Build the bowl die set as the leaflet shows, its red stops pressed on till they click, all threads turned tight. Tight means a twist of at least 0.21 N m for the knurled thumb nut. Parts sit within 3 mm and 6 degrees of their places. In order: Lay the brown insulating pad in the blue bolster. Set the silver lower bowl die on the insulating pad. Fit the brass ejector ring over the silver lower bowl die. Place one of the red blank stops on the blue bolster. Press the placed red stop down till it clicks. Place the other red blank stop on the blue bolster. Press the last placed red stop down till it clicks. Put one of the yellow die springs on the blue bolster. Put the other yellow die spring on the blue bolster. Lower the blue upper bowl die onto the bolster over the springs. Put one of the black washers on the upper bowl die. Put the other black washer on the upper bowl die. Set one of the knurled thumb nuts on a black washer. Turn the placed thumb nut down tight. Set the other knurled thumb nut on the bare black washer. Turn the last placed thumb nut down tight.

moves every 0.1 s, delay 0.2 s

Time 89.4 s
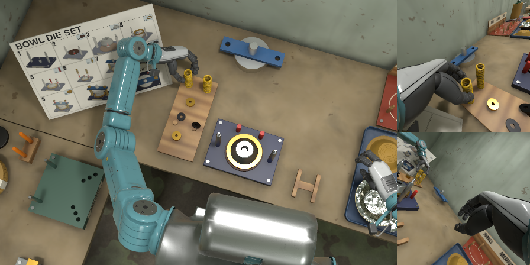C574 R607825317483586548476449583019t515530625i523564625m506564625e647781208 L486852397533587463425500433028t515474625i524430625m507431626e437818331

Lt500500499m500506499
Li500505500m500500499
Lt500495499i499501500m499502499
Lt501487497i499502499m499504498
Lt501482496i499504499m499508498
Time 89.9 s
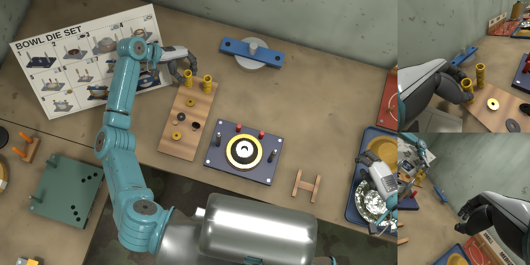C574 R607825317483586548476449583019t515530625i523564625m506564625e647781208 L486852397533587463425500433022t515473624i524436625m507436625e437818331

Lt501482495i499507498m500509497
hold
Li499508497
hold
hold
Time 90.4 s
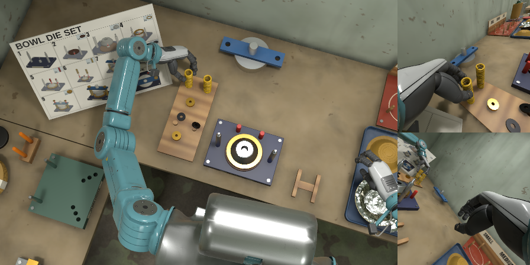C574 R607825317483586548476449583019t515530625i523564625m506564625e647781208 L486852397533587463425500433019t515470624i524435625m507436625e437818331

L500491500
L500480500
L500468500
L500459499
L501452500
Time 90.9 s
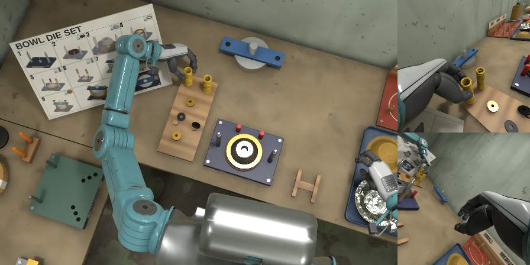C574 R607825317483586548476449583019t515530625i523564625m506564625e647781208 L486846397533587463425500433019t515470624i524435625m507436625e436817332

L503449498500501500500
L512455488500502500500
L522465477500502500500
L531478469500502500500
L535487464499502500500
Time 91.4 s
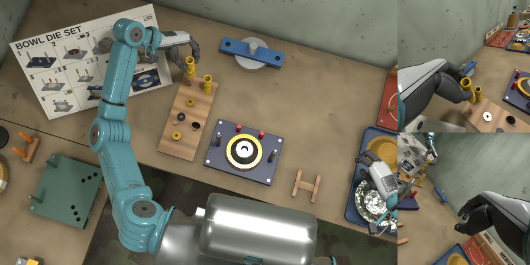C574 R607825317483586548476449583019t515530625i523564625m506564625e647781208 L489822394532587462424500435019t515470624i524435625m507436625e435810335

L537493462499503499500
L537495462
L537496462500502500500
L538496462500503500500
L538495462499503499500
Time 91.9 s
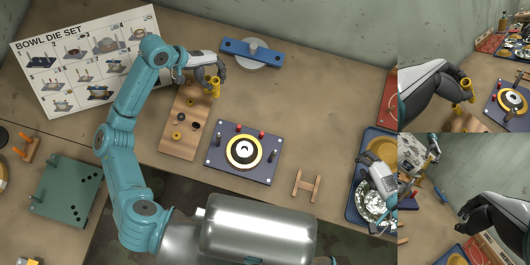C574 R607825317483586548476450583019t515530625i523564625m506564625e647781208 L508817374531587461422500437019t515470624i524435625m507436625e437816333

L537495462499503499500e521510500
L537495462
L537495462500502500500
L537495462500503500500t501484495i499507498m499510496
L537496463
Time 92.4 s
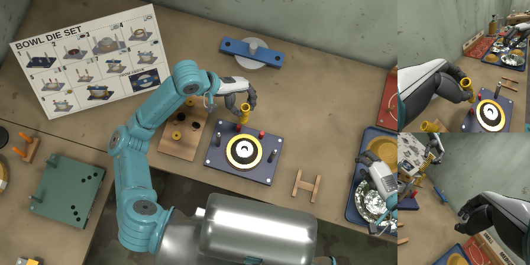C574 R607825317483586548476450583019t515530625i523564625m506564625e647781208 L528814353529587460419500441019t515470624i524435625m507436625e446821332

L535497465500502500500
L531499468
L523503475
L516506483
L508505492
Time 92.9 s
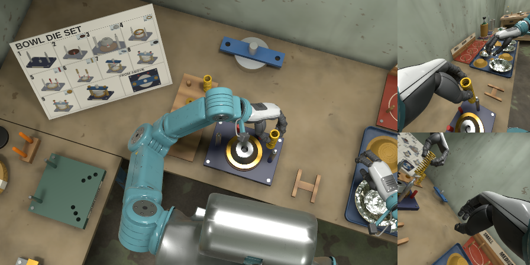C574 R607825317483586548476450583019t515530625i523564625m506564625e647781208 L546813335527587459417500444019t515470624i524435625m506437625e460822333

hold
hold
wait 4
L500500500
L500501500
L500502500501500500500
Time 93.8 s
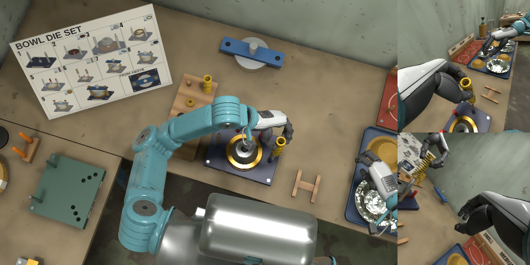C574 R607825317483586548476449583019t515530625i523564625m506564625e647781208 L549815331528587459417500444019t515470624i524435625m506437625e463824332

L500502500
L500502500501500500500
L500501500501500501500
L500501500502500501500
L500501500
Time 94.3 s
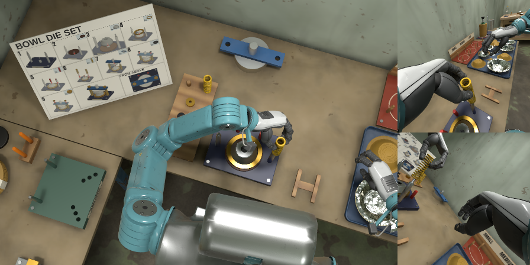C574 R607825317483586548476449583019t515530625i523564625m506564625e647781208 L549816331528588460417500443019t515470624i524435625m506437625e463824332

L500502500501500500500
L500501500501500500500
L500502500501501501500
L500504500501501501500
L500505501501500500500
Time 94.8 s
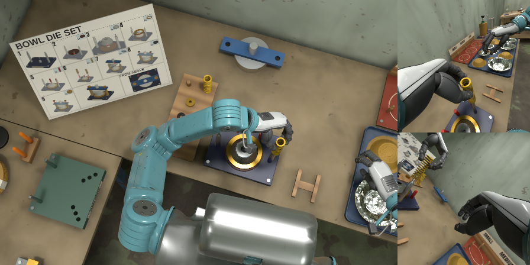C574 R607825317483586548476449583019t515530625i523564625m506564625e647781208 L549816331527589462417501444019t515470624i524435625m506437625e463824332

L500506500
L500506500
L500506500
L500506500
L500506500
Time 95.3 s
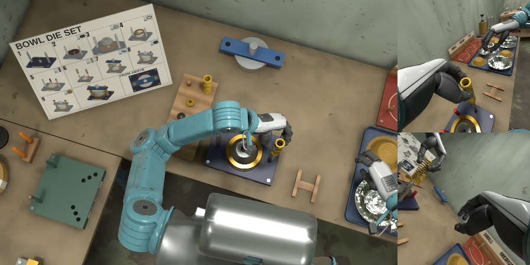C574 R607825317483586548476449583019t515530625i523564625m506564625e647781208 L549819332526589463417501444019t515470624i524435625m506437625e462826331

L500505500
L500505500
L500504500
hold
hold
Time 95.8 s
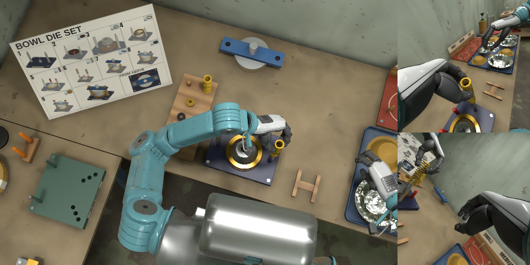C574 R607825317483586548476449583019t515530625i523564625m506564625e647781208 L549823332526589463417501444019t515470624i524435625m506437625e460827329

L500501500
L500509500
L500520500
L500530501
L500537500500500501500
L499539500
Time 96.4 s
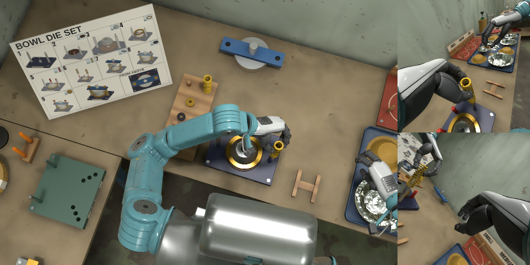C574 R607825317483586548476449583019t515530625i523564625m506564625e647781208 L549827332526589463417501444019t515470624i524435625m506437625e459829327

L500537500
L500530500
L500521500t500485496m500510495
L500511500
hold
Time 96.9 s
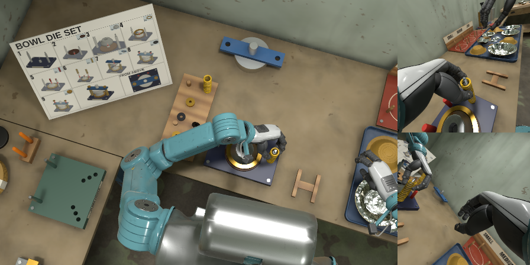C574 R607825317483586548476449583019t515530625i523564625m506564625e647781208 L549846332525589463417501444019t515470624i524435625m506437625e453836319

hold
hold
Lt500492498i499503500m500505498
Lt501500500i500499500m500501500
Lt500501500m500499500
Lt500501500i500498500m500498500
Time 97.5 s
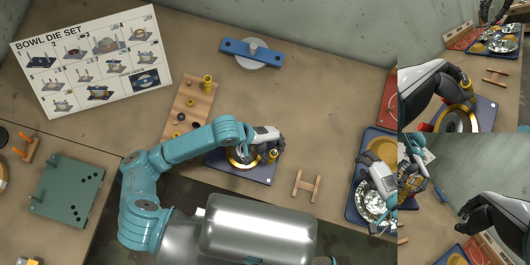C574 R607825317483586548476449583019t515530625i523564625m506564625e647781208 L549849332525589463417501444020t515471625i524436625m507437625e452836318

Lt500502500i500498500m500498500
Lt500502500i500497500m500497500
Lt500509499i500491500m500492500
Lt500507499i500493500m500492500
Li500496500
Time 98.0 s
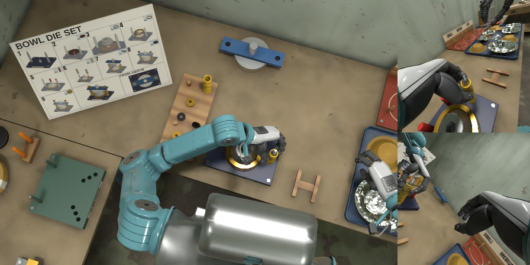C574 R607825317483586548476449583019t515530625i523564625m506564625e647781208 L549849332526589463417501444026t515474625i524432625m507434625e452836318

hold
hold
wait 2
L498487502t500502500i500497500m499497500
L495475505
L488470516
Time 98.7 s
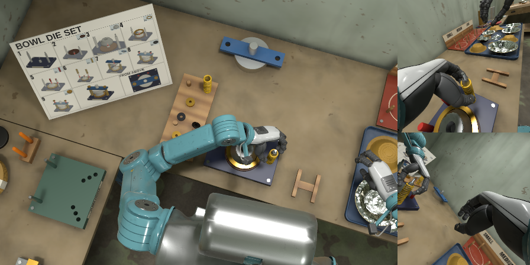C574 R607825317483586548476449583019t515530625i523564625m506564625e647781208 L549848332525589463417500444039t515480624i524427625m507426625e452836318

L479471527m500499500
L472476535e486485513
L469483539499500500500
L467489541499500499500
L466493542499500499500
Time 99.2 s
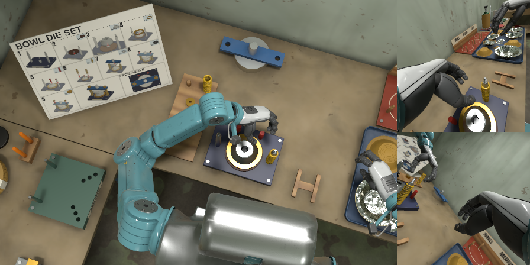C574 R607825317483586548476449583019t515530625i523564625m506564625e647781208 L539834344526589463417501444043t515482624i524424625m506423625e449830325

L466496543
L467498543499499500500
L467501543498499500500
L466503542
L466505542499500499500
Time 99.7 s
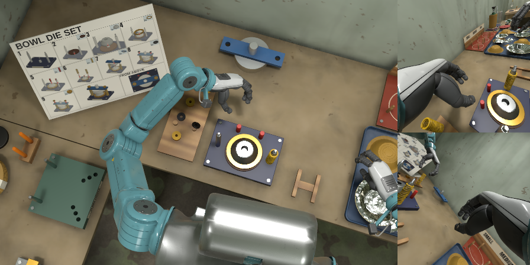C574 R607825317483586548476449583019t515530625i523564625m506564625e647781208 L521831367527588461418500443043t515482624i524424625m506423625e441822329

L467507542
L469509539
L472510535500500500500
L478509528
L484506521
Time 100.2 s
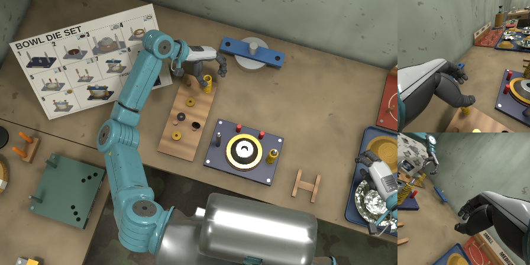C574 R607825317483586548476449583019t515530625i523564625m506564625e647781208 L504835389528587459417500444043t515482624i524424625m506423625e440815334

L491503512
hold
hold
hold
hold
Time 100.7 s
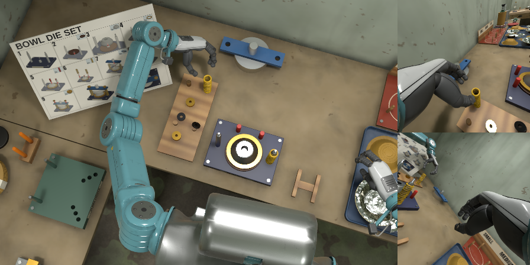C574 R607825317483586548476449583019t515530625i523564625m506564625e647781208 L498837396528587459417500444043t515482624i524424625m506423625e443810338

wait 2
L501511498499500500500
L502522496
L505528493
L506528491
L506524492
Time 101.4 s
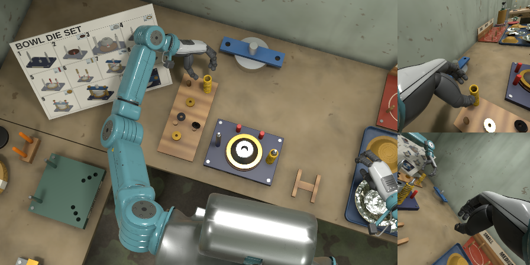C574 R607826317483586548476449583019t515530625i523564625m506564625e647781208 L498843395528587458417500444043t515482624i524424625m506423625e443812337

L505517494
L503508496
hold
hold
L500500500499499500500
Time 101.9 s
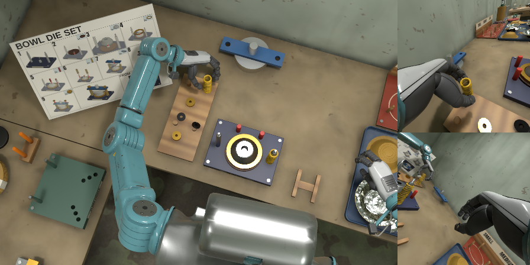C574 R607825317483586548476449583019t515530625i523564625m506564625e647781208 L501852392528587459417500444043t515482624i524424625m506423625e443818334

hold
L500500500500500500500
Lt500498500i500502500m500503500
Lt500496500i500504500m500505500
Li500504500m500505500
Lt500496500i500504500m500505500
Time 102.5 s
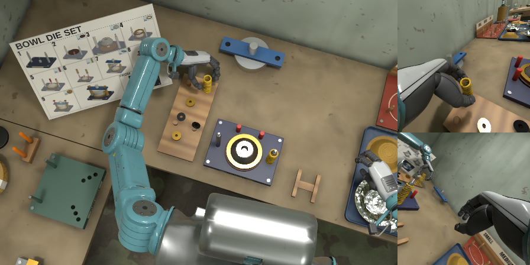C574 R607825317483586548476449583019t515530625i523564625m506564625e647781208 L501852392528586458418500443042t515481624i524425625m506425625e443818334

Lt500497500i500504500m500505500
Lt500497500i500504500m500505500
Lt500497500i500504500m500505500
Lt500497500i500504500m500505500
Lt500497500i500504500m500505500
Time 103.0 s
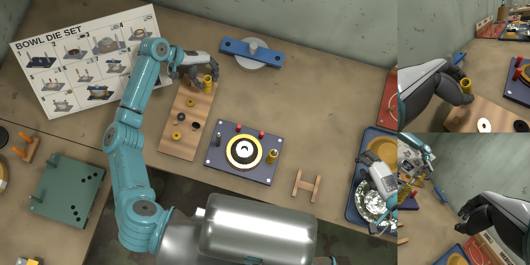C574 R607825317483586548476449583019t515530625i523564625m506564625e647781208 L501852392528586458418500443030t515476624i524431625m506433625e443818334

Lt500497501i500504501m500505500
Lt500497500i500504500m500501499
Lt500501500i500505500m500500499
Li500506500
Lt500495499i499502499m500503499
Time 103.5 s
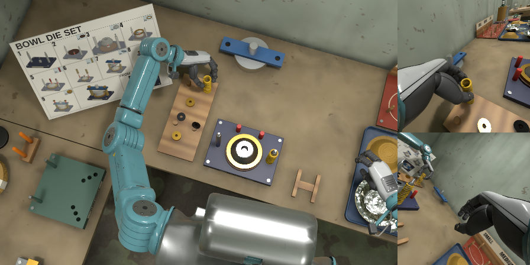C574 R607825317483586548476449583019t515530625i523564625m506564625e647781208 L501852392528586458418500443022t515474625i524436626m506437626e443818334

Lt501487498i499503499m500505499
hold
Li499504499m500505499
Lt500489497i499505498m500506498
Li499506498
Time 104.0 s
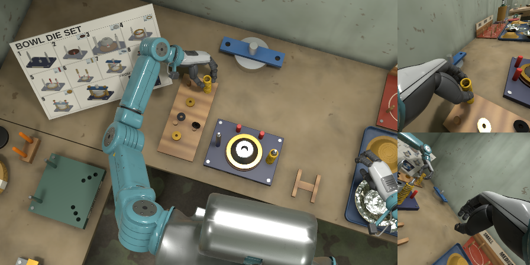C574 R607825317483586548476449583019t515530625i523564625m506564625e647781208 L501852392528586458418500443019t516472625i524437626m506437625e443818334

Lm500507497
Lt501488497
L500499500
L500492500
L500483500t501487496
L500473499i499506498
L501466495t501486496m499507497
L503463484500501500500t501485496i498507498m499508497
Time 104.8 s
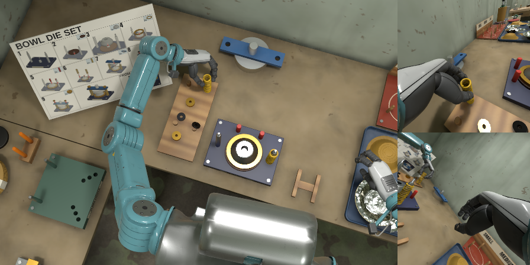C574 R607825317483586548476449583019t515530625i523564625m506564625e647781208 L501849392528586458418499443019t516472624i524438625m507437625e442817334

L505465471500502500500
L506470462499503500500
L507474459499504499500i499507498
L508476458500505499500
L508477457500505500500
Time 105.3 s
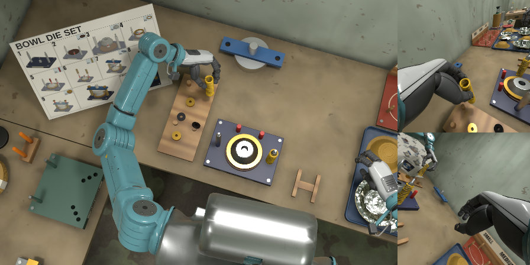C574 R607825317483586548476449583019t515530625i523564625m506564625e647781208 L503831381527587458416499445019t516471624i523438625m506438625e436816332

L508478456499505500500
L508478457499504500500
L508480460499504500500
L506484465500503499500
L505491472500502499500
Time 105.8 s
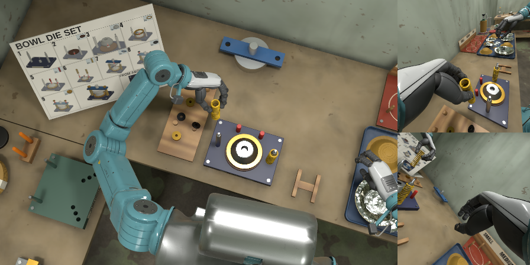C574 R607826317483586548476449583019t515530625i523564625m506564625e647781208 L507819358524587456412500452019t516471624i524438625m506438625e430817328

L503498481
L502501490
hold
hold
hold
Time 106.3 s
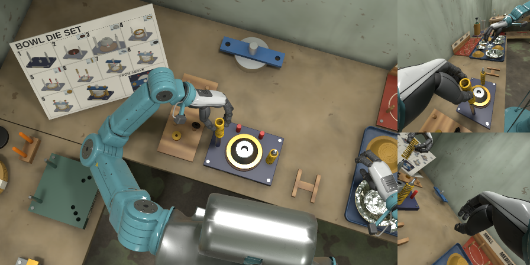C574 R607825317483586548476449583019t515530625i523564625m506564625e647781208 L509815345523587456411500455019t516471624i524438625m506438625e428818326

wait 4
L500501500500500501500
L500502500501500501500
hold
L500501500501500501500
L500502500502500501500
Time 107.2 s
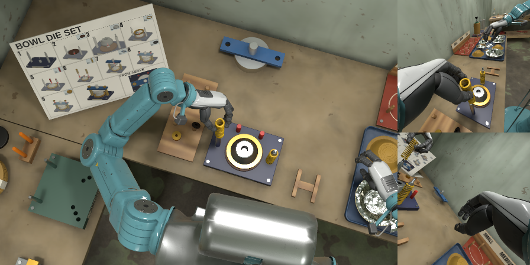C574 R607825317483586548476449583019t515530625i523564625m506564625e647781208 L509815345522587456411500455019t516471624i524438625m506438625e428818326

Lt500485496m500509496
L500501500501500500500
L500501500501500501500
L500502500501500501500
L500502500501500501500
